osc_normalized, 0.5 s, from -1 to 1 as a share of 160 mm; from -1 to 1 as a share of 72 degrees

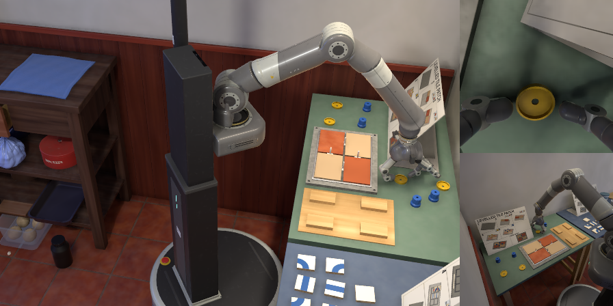R 624 -299 14, 7 -2 -100, 96 -26 8, 50, tips 0 -38 159, 30 124 158, 0 35 161, -30 125 157. Base. Camera -595 -1475 1390, 31 71 -63, 92 -40 1

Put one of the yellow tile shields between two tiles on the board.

[0.000, -0.001, -0.028, -0.002, -0.004, -0.007, 0.43, 0.000, 0.026, -0.005, 0.000, 0.000, 0.000, 0.000, -0.022, -0.006, 0.000, 0.000, 0.000, 0.000, 0.000, 0.000]
